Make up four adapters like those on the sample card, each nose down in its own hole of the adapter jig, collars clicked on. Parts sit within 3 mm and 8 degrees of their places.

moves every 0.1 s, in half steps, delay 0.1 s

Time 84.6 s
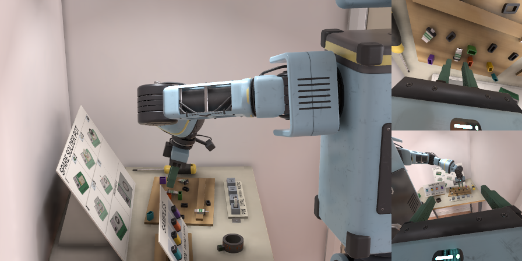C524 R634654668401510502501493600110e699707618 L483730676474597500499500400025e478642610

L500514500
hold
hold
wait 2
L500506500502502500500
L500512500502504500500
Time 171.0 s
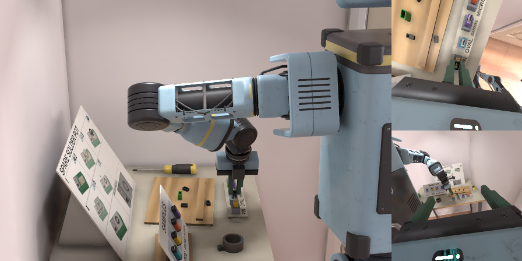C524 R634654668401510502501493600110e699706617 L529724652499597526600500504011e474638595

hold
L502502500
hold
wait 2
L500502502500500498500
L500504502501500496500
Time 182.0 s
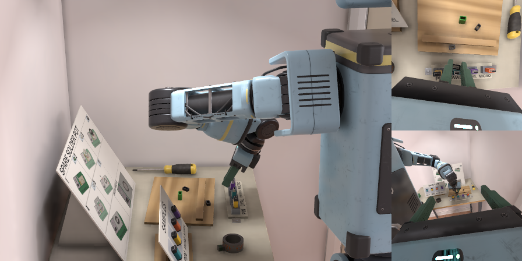C524 R634654668401510502501493600110e699706617 L524723664457590507515500599018e486651622

L518504503500476500500
L512506502500484500500
L506508501500492500500
L502506498500496500500
hold
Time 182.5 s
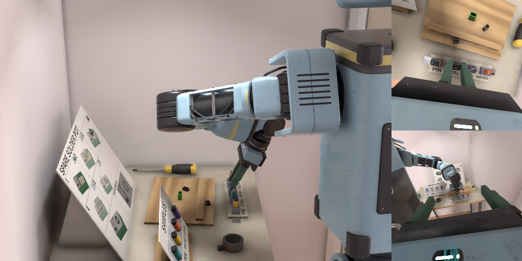C524 R634654668401510502501493600110e699706617 L527724664456590499499500600018e488653625

L500500500
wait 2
L500504502500500502500
L500508502
L500508500502500502500
hold
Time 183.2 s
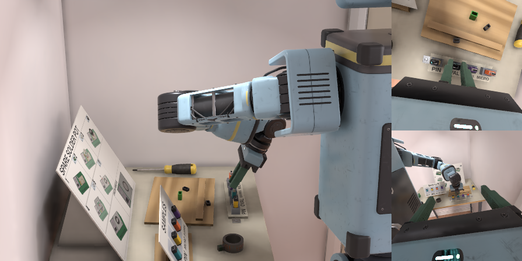C524 R634654668401510502501493600110e699706617 L528725664455589499498500600018e489654626

L500504500
L500504500
L500504500
L500504500
L500508500
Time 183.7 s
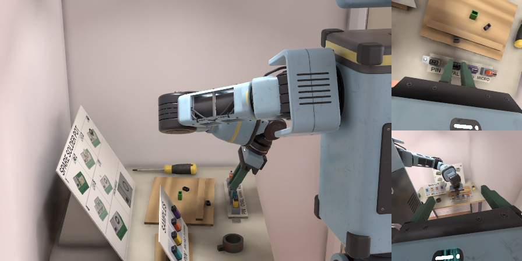C524 R634654668401510502501493600110e699706617 L528726664454589500498499600018e489655626

L500510500
L500512500
L498514500
hold
hold
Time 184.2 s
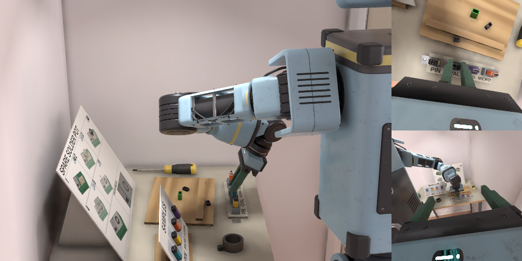C524 R634654668401510502501494600110e699706617 L528727664455589500498499600018e490655626

hold
L500506500
L500512500
L502516500
L502520498
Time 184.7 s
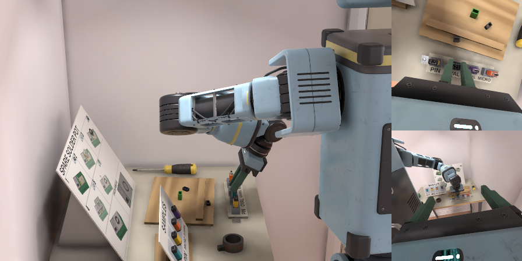C524 R634654667401510502501493600110e699706617 L528728664454589500498499600018e490655626

L502524498
L502524500
hold
L500524500
hold
hold
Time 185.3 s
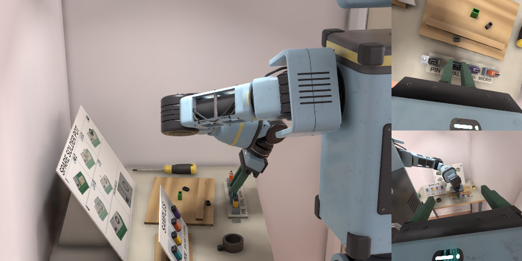C524 R634654667401510502501494600110e699706617 L528728664453588500498499600018e491656627

L500518500
L500512500
L498506500
L498500500
L498496502
L498492502
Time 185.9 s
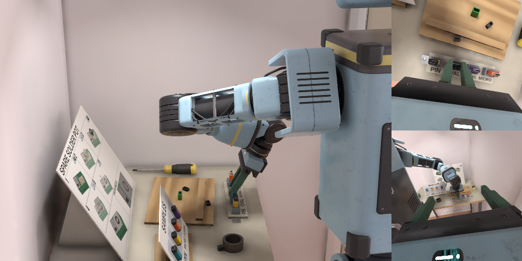C524 R634654668401510502501494600110e699707617 L528728664455589499498500600018e490656626

L498492502
hold
hold
hold
L500500500
hold
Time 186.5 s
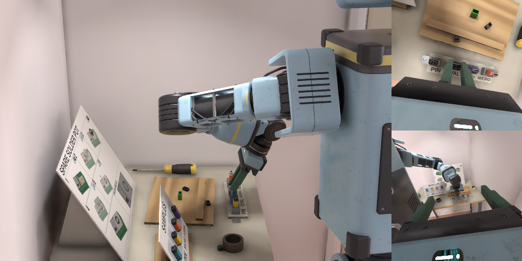C524 R634654668401510502501493600110e699706618 L528727664455589499498500600018e489655626

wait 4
L498502500
L498504500
hold
hold
L498508500
L498512500
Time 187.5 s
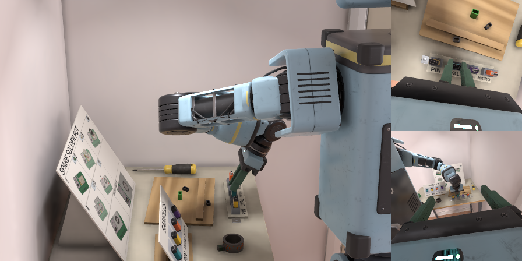C524 R634654668401510502501493600110e699706617 L528727664455589500498499600018e490655626

L498510500
L500506500500500500513
hold
hold
L498506500
hold
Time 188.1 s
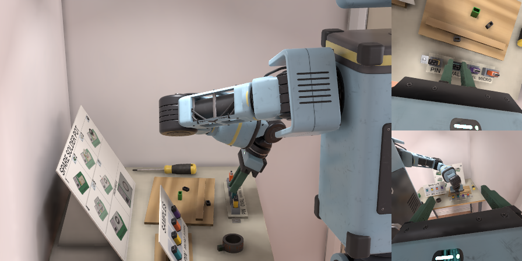C524 R634654668401510502501493600110e699706617 L528728664455589500498499600018e490656626

hold
L500502502
hold
hold
L500492500
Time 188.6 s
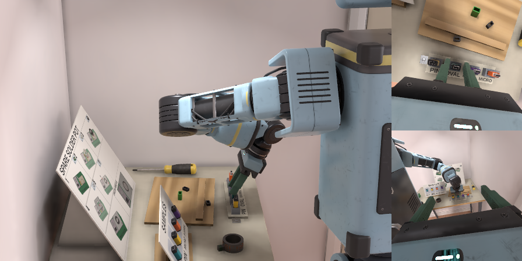C524 R634654668401510502501493600110e699706617 L527729664455589500498499600031e490656626

L498486500e497486504
L484482497500496500500
L468482495500490498497
L449498489498486498500
L435514489498482498496
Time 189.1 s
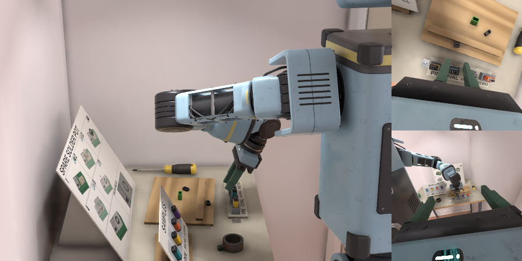C524 R634654668401510502501493600110e699706617 L521726663456590497492500600028e486652622

L439524490500484498500
L453524492500486498500
L473522493
L488516498
L496508499
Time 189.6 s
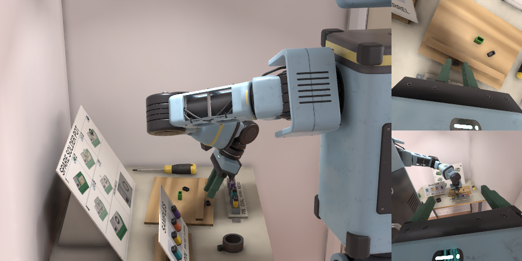C524 R634654668401510502501493600110e699706617 L510731661458590492482500598026e483651616

L500504500500498500500
L500502500
L500500500
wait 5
L500498500
hold
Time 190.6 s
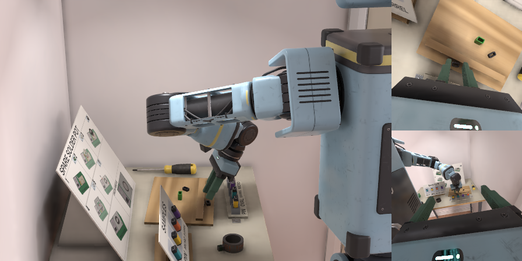C524 R634654668401510502501493600110e699706617 L510732661458590492481500598026e483651616

hold
hold
L502506500
L504514501
L502520498500498500500
L500522498
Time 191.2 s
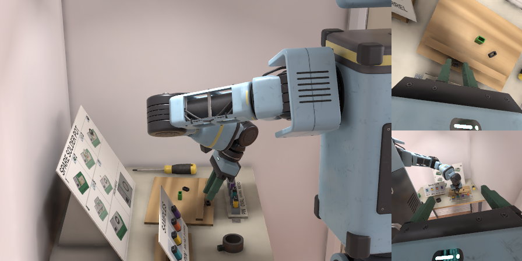C524 R634654668401510502501493600110e699706617 L510733661458590492481500598026e483652616

L500520500
L500514500
L500508500
hold
hold
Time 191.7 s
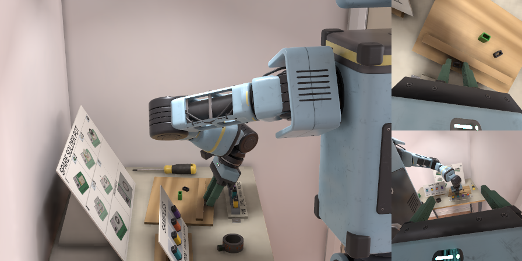C524 R634654668401510502501493600110e699706617 L510737661458590491480500598026e484654617

L500500500500500500483
hold
hold
hold
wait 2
L500490500
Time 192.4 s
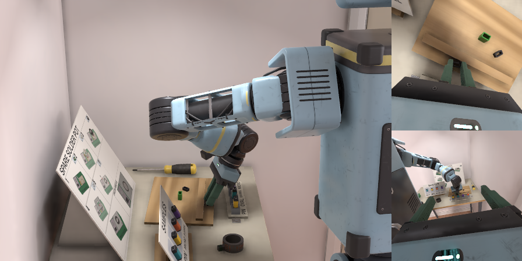C524 R634654668401510502501493600110e699706617 L510737661458590491480500598018e484654617

L502476502
L510460510500504500500
L523448520500508500500
L546452540500512500500
L564466555500518500500e532498560
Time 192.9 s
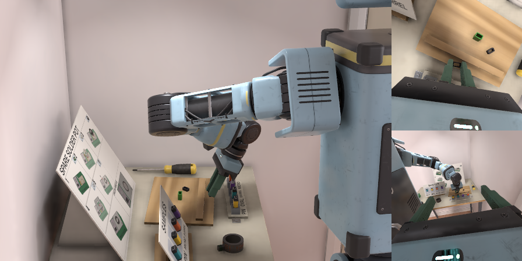C524 R634654668401510502501493600110e699706617 L513729663458590493483500599018e484652618

L564478555500518500500e536500563
L553484548500516500500
L535496532500510500500
L519504517500506500500
L509508506
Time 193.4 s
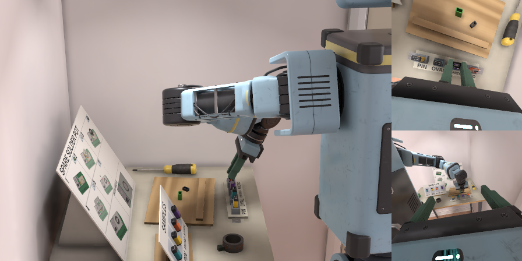C524 R634654668401510502501493600110e699707617 L527723676457590499497500600018e492652631

hold
hold
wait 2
L500502502502498500500
L502504502
L502508502
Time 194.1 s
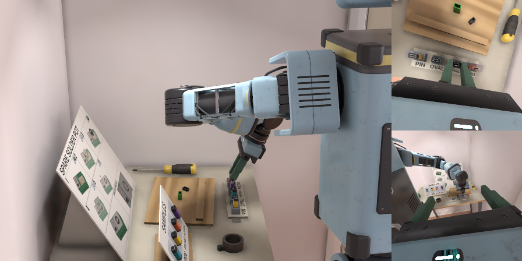C524 R634654668401510502501493600110e699706617 L528725677457590499497499600018e493653632

L500508500
L500508500
hold
L500504500
L500506500
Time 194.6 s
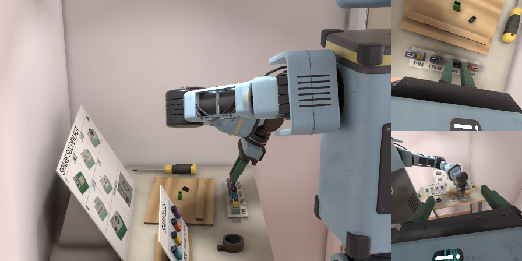C524 R634654668401510502501493600110e699706617 L529726677457590500497499600018e494654633

L500508500
L500512500
L500514500
L498514500
L498504502502500500500
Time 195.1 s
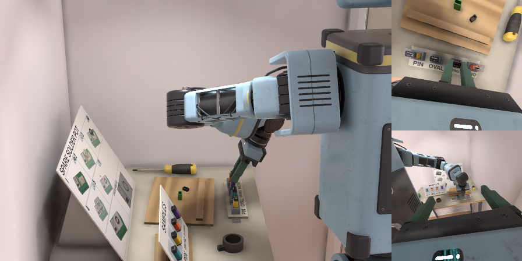C524 R634654668401510502501494600110e699707617 L529728677457590499497499600018e494655633

hold
hold
hold
L500508500
L500512500
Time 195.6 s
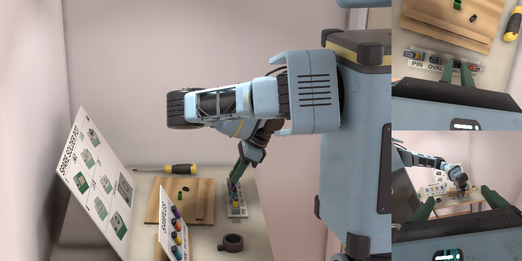C524 R634654668401510502501493600110e699706617 L529728677456590500497499600018e494655633

L500516500
L502520500
L502524498
L502526500
hold
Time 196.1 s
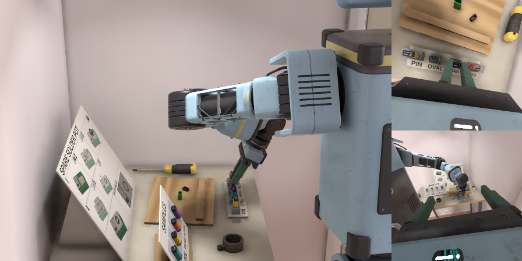C524 R634654667401510502501493600110e699706617 L529728677455589500497499600019e495655633

L500524500
L500524500
hold
L498518500
L498512500
L496506501
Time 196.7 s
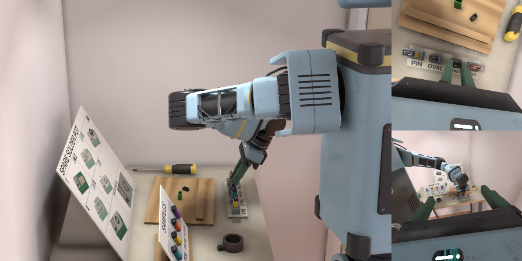C524 R634654667401510502501494600110e699707617 L529729677455589500497499600018e495656633

L496500501
L496494501
L496490501
L498490502
hold
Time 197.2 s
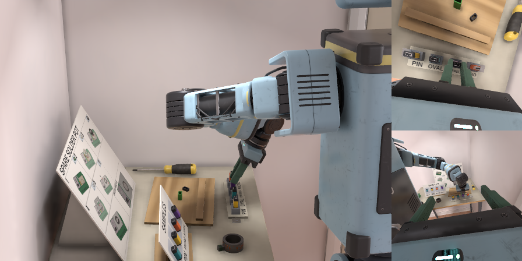C524 R634654668401510502501493600110e699707618 L529727677457590500498499600018e494655632

hold
hold
hold
L498506500
L498512500
L496512499
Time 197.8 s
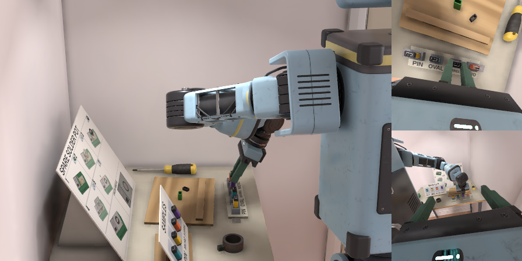C524 R634654668401510502501493600110e699706618 L529727677457590500497499600018e494655632

L496508501500500500513
hold
L498504500
hold
hold
